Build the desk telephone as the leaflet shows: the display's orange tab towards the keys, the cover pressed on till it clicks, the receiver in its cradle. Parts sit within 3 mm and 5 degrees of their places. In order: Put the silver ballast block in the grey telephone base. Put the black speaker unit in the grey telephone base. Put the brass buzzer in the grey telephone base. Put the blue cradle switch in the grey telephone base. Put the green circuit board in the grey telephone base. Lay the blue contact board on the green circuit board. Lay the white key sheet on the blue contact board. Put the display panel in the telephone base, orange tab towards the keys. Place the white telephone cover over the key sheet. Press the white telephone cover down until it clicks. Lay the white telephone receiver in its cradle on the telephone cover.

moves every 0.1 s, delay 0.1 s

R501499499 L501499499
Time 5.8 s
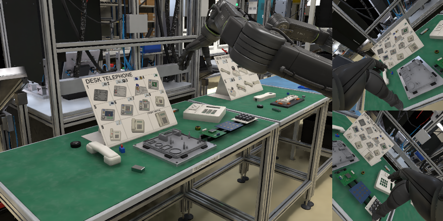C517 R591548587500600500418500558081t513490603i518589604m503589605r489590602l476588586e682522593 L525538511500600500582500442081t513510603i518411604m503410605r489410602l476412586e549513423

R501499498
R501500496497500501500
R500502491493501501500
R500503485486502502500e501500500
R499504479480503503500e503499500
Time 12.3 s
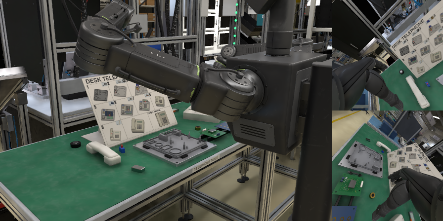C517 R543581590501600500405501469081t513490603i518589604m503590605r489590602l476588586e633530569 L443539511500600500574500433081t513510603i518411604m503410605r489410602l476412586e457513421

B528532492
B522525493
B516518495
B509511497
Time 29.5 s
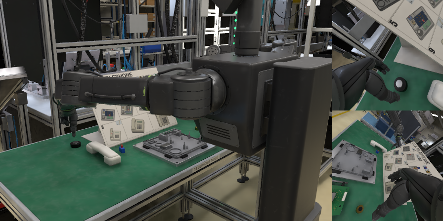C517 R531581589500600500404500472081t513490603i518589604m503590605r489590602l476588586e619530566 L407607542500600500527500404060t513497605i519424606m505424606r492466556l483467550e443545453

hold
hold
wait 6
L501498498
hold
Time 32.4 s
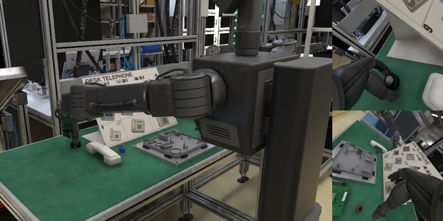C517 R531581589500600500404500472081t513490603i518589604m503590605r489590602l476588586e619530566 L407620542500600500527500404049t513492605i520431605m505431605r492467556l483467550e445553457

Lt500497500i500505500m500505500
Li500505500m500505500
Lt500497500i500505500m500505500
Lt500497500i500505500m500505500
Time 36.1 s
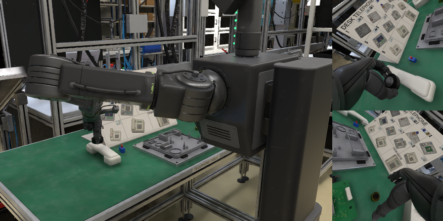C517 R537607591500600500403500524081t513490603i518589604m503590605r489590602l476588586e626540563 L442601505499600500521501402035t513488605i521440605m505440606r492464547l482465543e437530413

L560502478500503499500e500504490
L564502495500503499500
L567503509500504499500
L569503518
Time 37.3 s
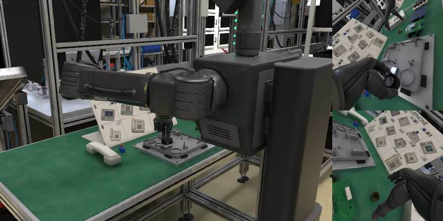C517 R537608592500600500403500524081t513490603i518589604m503590605r489590602l476588586e626540563 L504606517500600500511500401035t513488605i521440605m505440606r492464547l482465543e444540456

L519517505
L509515501501501500500
L503511499
L501506499
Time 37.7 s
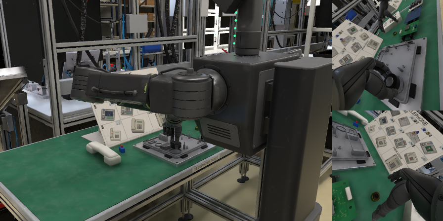C517 R537608592500600500403500524081t513490603i518589604m503590605r489590602l476588586e626540563 L508611519500600500510500401035t513488605i521440605m505440606r492464547l482465543e446544461

hold
hold
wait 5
L500500499
L499502499
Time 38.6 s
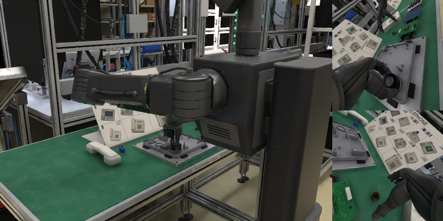C517 R537608592500600500403500524081t513490603i518589604m503590605r489590602l476588586e626540563 L508612519500600500510500400035t513488605i521440605m505440606r492464547l482465543e447545461

L499504499
L499507499
L500507499
L500506499
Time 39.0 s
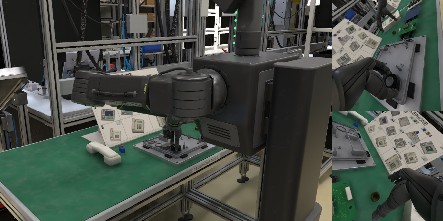C517 R537608592500600500403500524081t513490603i518589604m503590605r489590602l476588586e626540563 L508614519500600500510500400035t513488605i521440605m505440606r492464547l482465543e447546461

hold
hold
hold
hold
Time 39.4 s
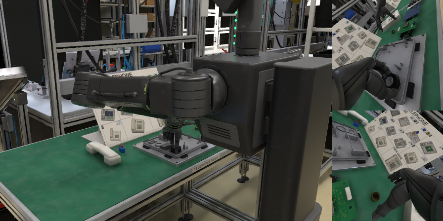C517 R537608592500600500403500524081t513490603i518589604m503590605r489590602l476588586e626540563 L508614519500600500510500400035t513487605i521440605m505440606r492464547l482465543e447547461

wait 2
Lt500486498i498508499m500507498
L500499499t500495499i499503499m500503499
Lt500501500i500499500m500499500
L500498499t500501500m500499500
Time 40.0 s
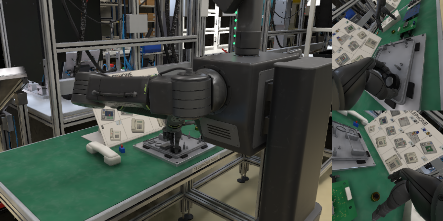C517 R537608592500600500403500524081t513490603i518589604m503590605r489590602l476588586e626540563 L508614519500600500510500400037t513489604i520439605m505439606r492464547l482465543e447547461

L500495498t500501500i500498500m500498500
L500492498t500502500i500498500m500498500
L500488499t500505500i500493500m500493500r500500501l500501501
L500485499t500506500i500491500m500491500r500501504l500500502
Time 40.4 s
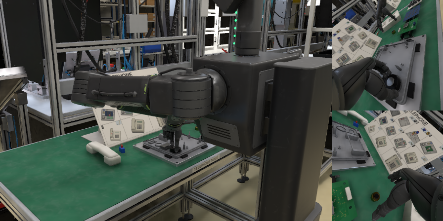C517 R537608592500600500403500524081t513490603i518589604m503590605r489590602l476588586e626540563 L508613519500600500510500400041t513490605i520437605m505437606r492464547l482465543e447546461

L500484499t500502500r500501503l500501503
L500484498m500496499r500501506l501502505e501487501
L500487498r500501504
L500490499r500501504l500500502
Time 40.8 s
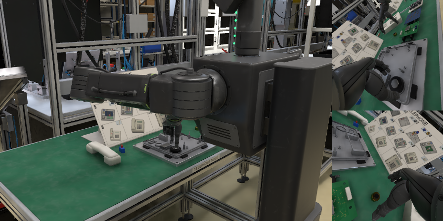C517 R537608592500600500403500524081t513490603i518589604m503590605r489590602l476588586e626540563 L508608519500600500510500400052t513494605i520429605m505429605r492466553l482467548e446542460

L500494499r500500502l500500501
Ll500500501
hold
hold
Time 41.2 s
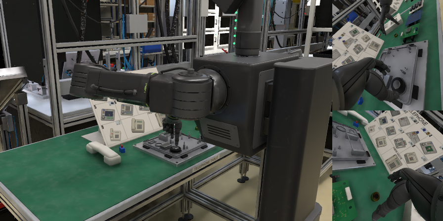C517 R537608592500600500403500524081t513490603i518589604m503590605r489590602l476588586e626540563 L508606519500600500510500400052t513493605i520429605m505428605r492466555l482467550e446540460

Ll500500501
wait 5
Ri501500500r500493501l500499501
Rm501500500r500468497l501483506
Ri502500500m502500500r501447476l505456499
Rr502454458l506447476
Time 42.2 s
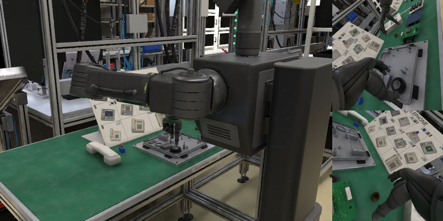C517 R537608592500600500403500524081t513490603i519589604m504590605r490558598l478569592e626540563 L508606519500600500510500400052t513493605i520429605m505428605r492466555l482467550e446540460

Rr502475460l504464460
Rr501495478
Rr500500491l500500486
Rr500500496l500501495
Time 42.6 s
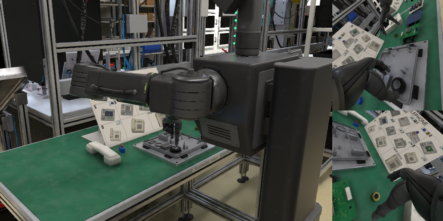C517 R537608592500600500403500524081t513489603i520589604m505590605r492533559l482533553e626540563 L508606519500600500510500400052t513493605i520429605m505428605r492466555l482467550e446540460

R500500499t500505501i500492501m500494500r500500497
R500501499t500511501i500486501m500489500
R500504499t500511501i500486501m500488500
R500507499t500513500i500489500m500488500
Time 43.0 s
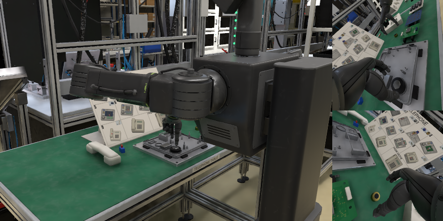C517 R537608592500600500403500524071t513497604i520578606m505582605r492533556l482533550e626540563 L508606519500600500510500400052t513493605i520429605m505428605r492466555l482467550e446540460

R500511499t500512500i500489500m500488500
R501515499t500512500i500491500m500488500
R501519499t500504500i500499500m500498500
R501523499t500509499i500497499m500497499r500501498l501500498
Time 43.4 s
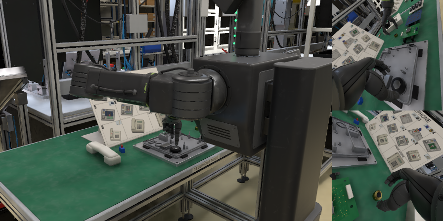C517 R537613592500600500403500524043t513511605i520566606m505567605r492533556l482533550e624541564 L508606519500600500510500400052t513493605i520429605m505428605r492466555l482467550e446540460

R500522499t500503500i500498500m500497500r500501500l501500500
R500518498t500502500m500497500e493506503
R500511498t500505500i500495500m500495500r500500499l500500499e496506501
Rt500501500i500499500m500499500r500499500l500499500
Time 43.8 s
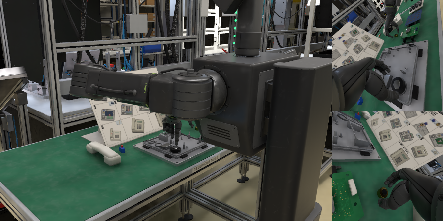C517 R537619592500600500403500524037t513515604i520564605m505565605r492534555l482533550e622542565 L508606519500600500510500400052t513493605i520429605m505428605r492466555l482467550e446541460

Rt500499500
Ri500502500r500500501l500500501
Rt500498500
hold
hold
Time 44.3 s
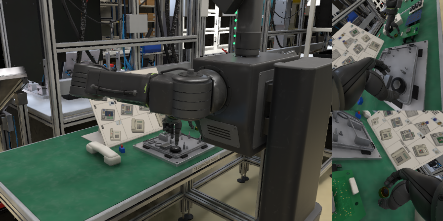C517 R537620592500600500403500524037t513514604i520564605m505564605r492534556l482533550e622543565 L508606519500600500510500400052t513493605i520429605m505428605r492466555l482467550e446541460

Rt500505500i500495500m500495500
hold
Rt500505500i500495500m500495500
Rt500504500i500495500m500495500
Rt500504500i500495500m500495500
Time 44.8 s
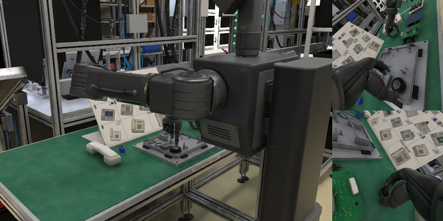C517 R537620592500600500403500524026t513519604i520558605m505558605r492534556l482533550e622543565 L508606519500600500510500400052t513493605i520429605m505428605r492466555l482467550e446541460

Rt500504500i500495500m500495500
Rt500504500i500495500m500495500
Rt500502500i500499500m500499500
Rt500507498i500497499m500498499r500500499l500500499
Rt501512497i499496498m500497498r500500497l500500498
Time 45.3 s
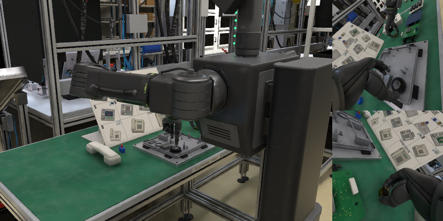C517 R537620592500600500403500524022t513520605i520555606m505555606r492534556l482533550e622543565 L508606519500600500510500400052t513493605i520429605m505428605r492466555l482467550e446541460

Rt501513497i499494498m500495498l501500498
R500497499i499493498m500493498l501500498
R500492498t501512497r500500498l501500498
R500486498r500500498
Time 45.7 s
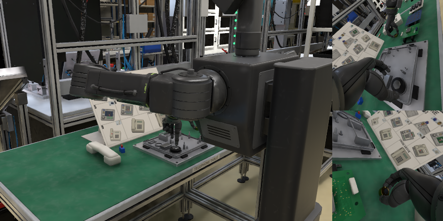C517 R537620592500600500403500524020t513522604i520554605m505555605r492534553l483533548e622542565 L508606519500600500510500400052t513493605i520429605m505428605r492466555l482467550e446541460

R500482498r500500498l500500498
R500479498
R500479499r500500498l500500498
R500481499
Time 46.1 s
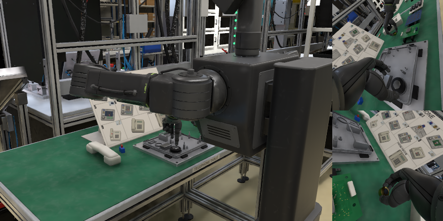C517 R537614592500600500403500524020t513522604i520554605m506555605r492534551l482533546e625542564 L508606519500600500510500400052t513493605i520429605m505428605r492466555l482467550e446541460

R500486499
Rr500501498l500501498
hold
hold
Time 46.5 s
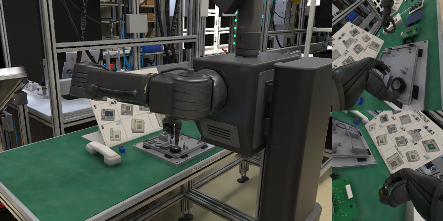C517 R537610592500600500403500524020t513522604i520554605m506555606r492534549l482533544e625541563 L508606519500600500510500400052t513493605i520429605m505428605r492466555l482467550e446541460

hold
R500495498r499501499l500501500 L497497497
R500491498 L492494494
R498484496 L483486489
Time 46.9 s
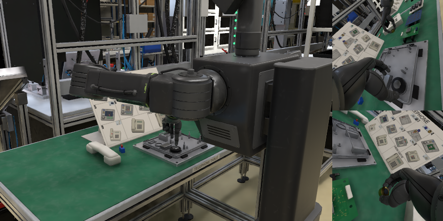C517 R537609592500600500403500524020t513522604i520554605m506555606r491535547l482535543e626541563 L507606519500600500510500400052t513493605i520429605m505428605r492466555l482467550e445540459

R495479491 L473478483
R488477482500499500500 L463469477e481472451
R480479472500498500500 L454463472e482466438
R471486461500496500500 L449458470
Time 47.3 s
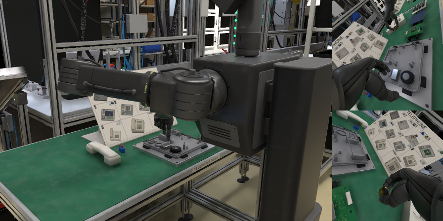C517 R533602588500600500403500523020t513522604i520554605m506555606r491535547l482535543e626540563 L496597513500600501510501400052t513493605i520429605m505428605r492466555l482467550e440532445

R464494452500496500500 L446456468499500500500
R459499446500495500500 L445455468
R457502442500495500500 L445454467
R457502441500495500500e452495518 L446455467
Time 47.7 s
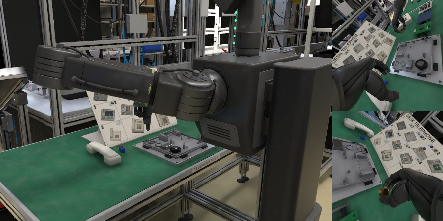C517 R523601574501600500402500519020t513522604i520554605m506555606r491535547l482535543e620539566 L481585504500600500510500400052t513493605i520429605m505428605r492466555l482467550e437525426

R457503440500495501500t502512497m499493497r500501500e448495518 L447456468
R457503441500495501500 L453460471
R457504441499495501500 L459465476
R457505443499495501500 L470474482
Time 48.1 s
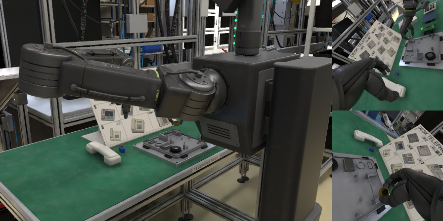C517 R507603553501600500401501513019t513522605i520554605m505554605r491536547l482535543e598538573 L463570493500600500510500400052t513493605i520429605m505428605r492466555l482467550e441523399

R460506446500495501500e436508505 L481483488
R466509454500496501500e443509500 L490490493
R473514463500497501500e453509498
R483517475e467511497
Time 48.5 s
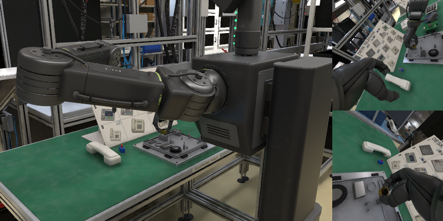C517 R495606537500600500400500508019t514522605i520554605m505554605r491536547l482535543e580541574 L458566491500600500510500400052t513493605i520429605m505428605r492466555l482467550e442524394

R491518485e481512498
R497515493500499500500e490512498
R500510497e496509499
R501506499e499504500
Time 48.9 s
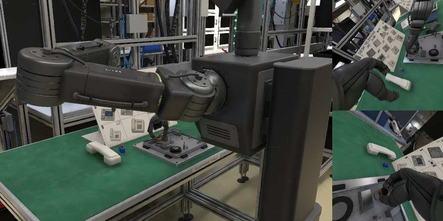C517 R492611534500600500400500507019t514522605i520554605m505554605r491536547l482535543e575543574 L457565490500600500510500400052t513493605i520429605m505428605r492466555l482467550e442524394

hold
hold
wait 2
Rt500513497m500494498
hold
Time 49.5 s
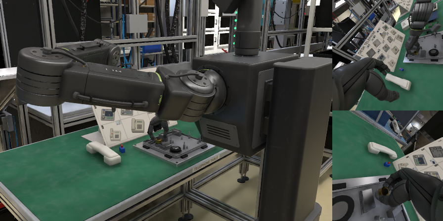C517 R492612534500600500400500507019t514522605i520554605m505554605r491536547l482535543e574545574 L457566490500600500510500400052t513493605i520429605m505428605r492466555l482467550e442524394

hold
hold
hold
R501499500 L502500501
hold
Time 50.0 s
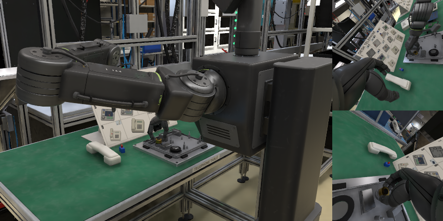C517 R492612534500600500400500507019t513522605i520554605m505554605r491536547l482535543e574545574 L457566490500600500510500400052t513493605i520429605m505428605r492466555l482467550e442524394

hold
hold
hold
R501501500
R501502500
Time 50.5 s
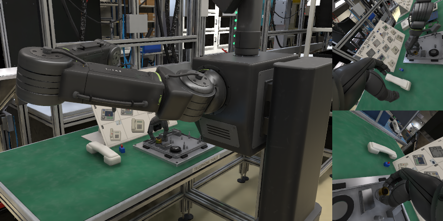C517 R492612534500600500400500507019t513522605i520554605m505554605r491536547l482535543e575544574 L458566491500600500510500400052t513493605i520429605m505428605r492466555l482467550e442524394

R501505500
R501507499
R501507499
R501506500
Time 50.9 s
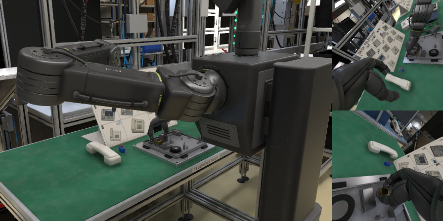C517 R492614534500600500400500507019t513522605i520554605m505554605r491536547l482535543e574546573 L458566491500600500510500400052t513493605i520429605m505428605r492466555l482467550e442524394

hold
hold
hold
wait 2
Rt500506499i499497500m500497499
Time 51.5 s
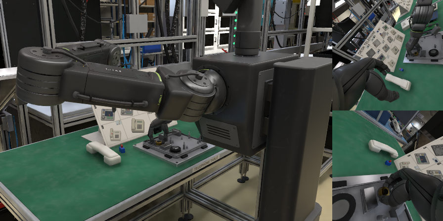C517 R492615534500600500400500507019t513522605i520554605m505554605r491536547l482535543e574546573 L458566491500600500510500400052t513493605i520429605m505428605r492466555l482467550e442524394

R501499499t501500500i500499500m500499500
R501498499t500499500i500501500m500501500
R501497499t500499500i500502500m500502500
R501495500t500499500i500503500m500503500
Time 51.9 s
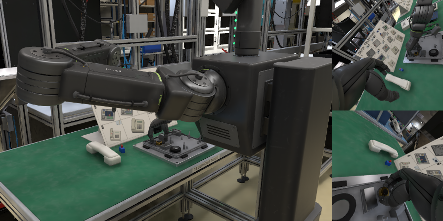C517 R492614534500600500400500507023t513520605i520555606m505555605r491536547l482535543e574546573 L458566491500600500510500400052t513493605i520429605m505428605r492466555l482467550e442524395

R501493500t500498500i500503500m500503500
R501489500t500495500i500506500m500506500r500500501l500499502
R501485499t500496500r500498505
R501483499i500504500r500499504l501498505
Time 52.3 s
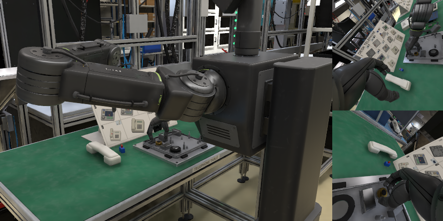C517 R492611534500600500400500507032t513516605i520561606m505561605r491535549l482534544e575545574 L458566491500600500510500400052t513493605i520429605m505428605r492466555l482467550e442524394

R501484499l500500503
R501487500m501501500r500500502l500500503
R501490500
Rt500501500r500500502
